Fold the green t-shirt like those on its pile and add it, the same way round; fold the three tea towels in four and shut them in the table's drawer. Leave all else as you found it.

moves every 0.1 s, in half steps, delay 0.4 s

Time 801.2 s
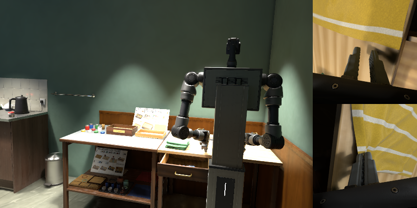C506 R668649692484580557477440577002e689589585 L614648706523579557470562427018e546589625

R505496480503492495500 L492478479500500500507
R506498476502490493500 L491478482
R507502473501488489500 L490476484
R507502471503486489500 L488472485
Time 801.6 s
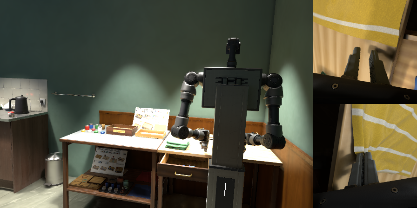C506 R668648691484580558475440576002e690589584 L613647705523579557470562427018e545589624

R505502470503486489500 L488472487500500500504
R506504474503488489500 L492472500498500501500
R505506478502490491500 L497474513494500502500
R503506481502492493500 L500476523493500504500
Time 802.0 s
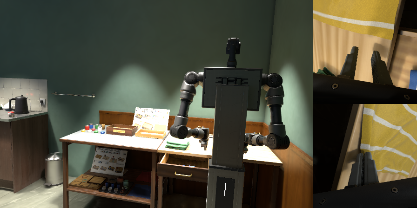C506 R670648686484580558465441573002e693588580 L611642700523579557470562427025e543587620

R504506482502492493500 L501476527493500504504
R504506482502492493500 L500476525492498502500
R504504482502492493500 L499478521492498502500e529510517
R501502487 L501486512
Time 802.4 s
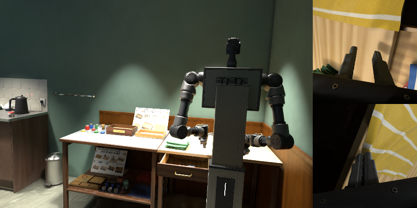C506 R671648680485580558455442568002e696586575 L609636701522580555469559426029e543587620

R498502494499498498500
L499498502
hold
hold
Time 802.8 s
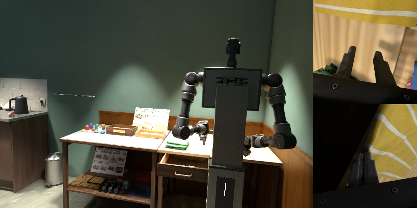C506 R671649677486580559449443564002e698585572 L610631705521584551469555423033e548589624

hold
hold
hold
R500498500500500500510
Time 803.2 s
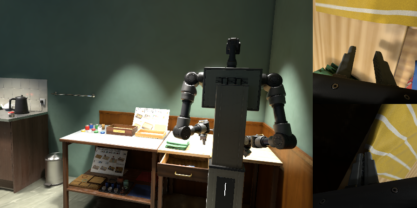C506 R671650676486580558448444564002e698585572 L609631706520584551469555422033e549589624

R498498501500500500517
hold
R497498497501498502516 L502500499500502500500
R499486490 L505500503498502499500
R503474481 L506500507495504497500
R504468476 L508500508493506496500
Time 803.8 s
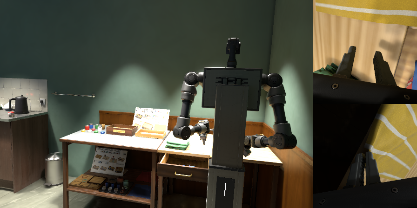C506 R671650676486580558448444564013e698585572 L609631706520584551469555422033e549589624

R505468480499502498507 L508502508491506496500
R510466499494512500500e478500493 L517502516487504497500
R516464523486524504504e459512517 L525504524485502500503
R519462534483528505500 L528504530484500500500
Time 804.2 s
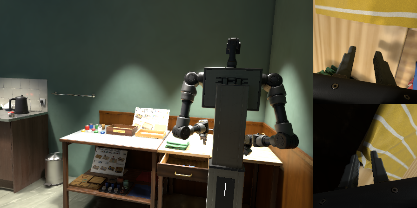C506 R671646674484580558448443564022e700584570 L610631707522585549468553422033e548589626

R520464536483528505500 L528504530482500501503
R515478533483528506500 L525504524484500502500
R514492529484528510500 L519504518488500503500
R512500530486528510500e472518553 L514506513490498503500
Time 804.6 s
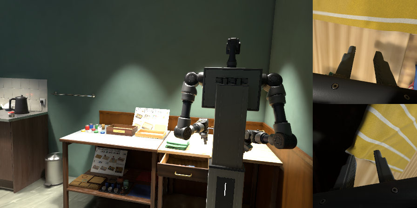C506 R673639675490583555456447573033e696583568 L614632711524588540466547418036e551591629

R512500532488528509503 L514506515490498503500
R512500532488526509500 L514506515493498504500
R516500529486526510505 L517506516493498504503
R516500529486528510500 L514506515491498504500
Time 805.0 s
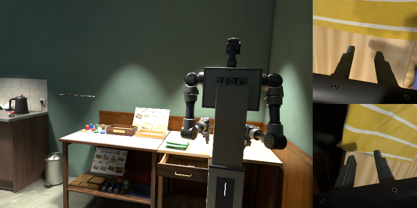C506 R677635681495589546475454585033e687587578 L619633715523592531466537414037e563592634

R514500531486528510500 L516506514490498503500
R514502531486526510500 L516506514490498503500
R512500530486526510500 L514506515491498504500
R511498528486526510500 L512506515491500504500
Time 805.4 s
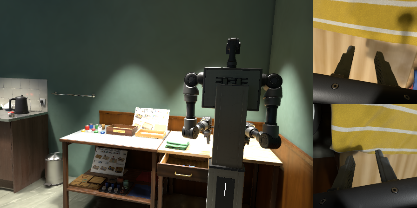C506 R679635688496592539495461592038e686590589 L622634718520595526467531411037e567592641

R512500530486526508503 L514506515491500504500
R511510534485518506500 L516510514489498505500
R512518538482510503500 L517516516488498509500
R511522541480506501500 L515518517488498509500
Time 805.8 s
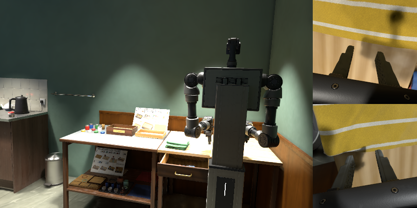C506 R682635694496595530516471594038e690592602 L625635722517597519467524409040e572592647

R513522542479506499500 L515518517486498510503
R513524540479506499500 L515520517486498510500
R512520536482506501500 L517518516488498511500
R508512523490504501500
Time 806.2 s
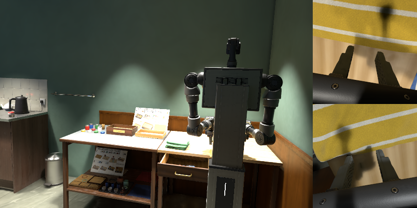C506 R684637701496598519528482594041e691592615 L628638725512599512467515407040e577591654

R502504508496502499500 L503502503497500503500
hold
hold
hold
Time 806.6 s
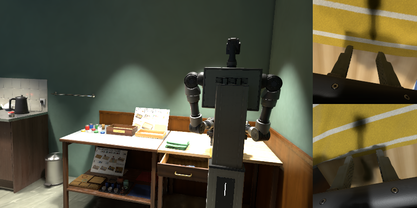C506 R687642709496600506532496595041e690590630 L632642728504600503467504406043e583588663

hold
hold
hold
hold
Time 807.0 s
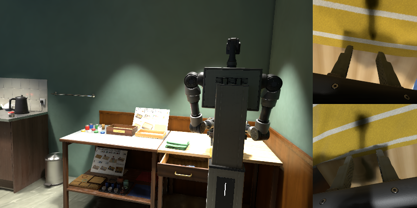C506 R687642709497600505533497595041e690589632 L631642728504600502467503406043e584588665

R500510500 L502512499
R498524501498500501500 L502524501498500501500
R499532502496500501500 L503530503
R499530502496500501500 L501528504498500501500
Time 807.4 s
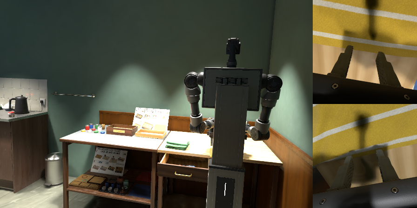C506 R687642709497600505533496595041e690589632 L631642728504600502467503406043e584588665

R499528502 L502530501496500501500
R501526502498500501500 L502526501
R500518500 L502516499
L500506500
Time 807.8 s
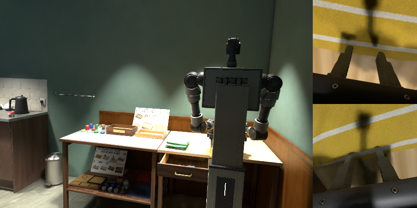C506 R687647710496600503533498595041e687589633 L632647729504600501467502406043e585587665

hold
L500500500
hold
R500502500
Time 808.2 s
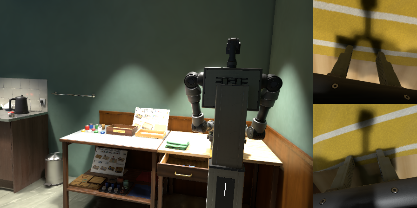C506 R687651710496600502532500595041e684589635 L632651729503600499467500406043e588586666

R500504500 L500502500
R500504500 L500504500
R500504500 L500506500
R500506500 L500504500
R500506500 L500504500
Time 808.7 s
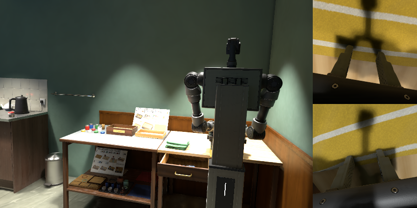C506 R687652710496600502532500595041e684589635 L632652729503600499467501405043e588586666

R498506501500500500496 L500504500500500500494
R498504501
R498506501500500500496
hold
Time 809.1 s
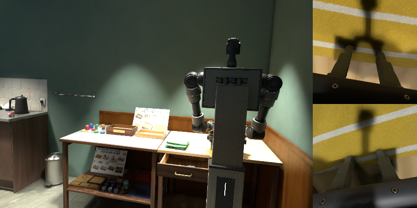C506 R687653710496600502533500595041e683589635 L632653729503600499467501406043e588586666

L500504500
R500504500
L500506500
hold
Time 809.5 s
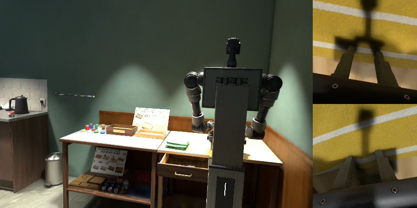C506 R687653710496600502533500595037e683588635 L632653729503600500467501406037e588586666

R500506500
hold
L500504500
hold
hold
R500504500
L500506500
hold
hold
R500506500 L500504500
hold
hold
hold
L500506500
R500504500
hold
R500506500 L500504500
hold
hold
L500506500
hold
hold
R500504500 L500504500
hold
R500506500
L500506500
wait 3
L500504500
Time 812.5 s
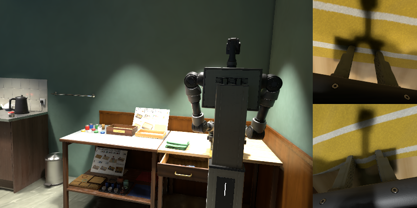C506 R687653710496600502533500595037e683588635 L632653729503600499467500405037e588586666

R500504500
hold
R500506500 L500506500
hold
hold
L500504500
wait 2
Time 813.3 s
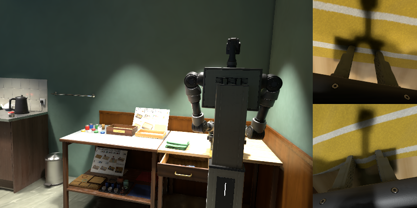C506 R687653710496600502533500595037e683588635 L632653729503600499467500405037e588586666

R500504500 L500506500
hold
R500506500
hold
R500506500500500500494 L500504500500500500494
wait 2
L500506500
R500504500500500500494 L500506500500500500495
hold
R500506500
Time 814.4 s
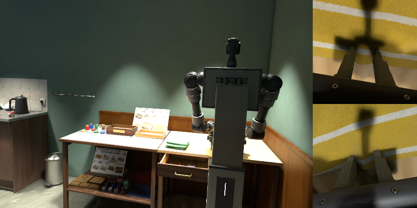C506 R687653710496600502533500594031e683588635 L632653729503600499467500405031e588586666

hold
R500506500500500500495 L500504500500500500494
hold
hold
L500506500
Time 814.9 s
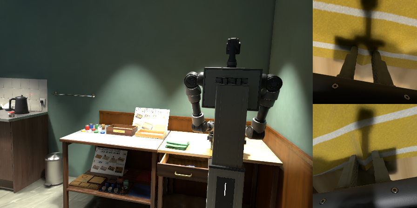C506 R687653710496600502533500594026e683588635 L632653729503600500467500405026e588586666

R500504500501498502494 L500506500500500500495
hold
R500506500500500500500
hold
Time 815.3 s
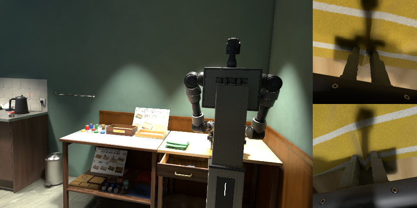C506 R687653710496600502533500594021e683588635 L632653729503600500468501405020e588586666

R500506500500500500495 L500504500498500501495
hold
L500506500
hold
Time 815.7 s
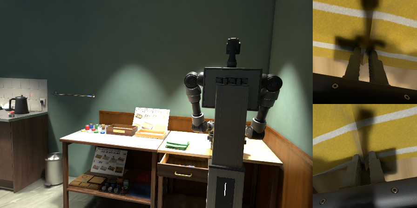C506 R687653710496600502532500595015e683588635 L632653729503600500468501405016e588586666

hold
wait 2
R500504500
hold
R500506500 L500504500
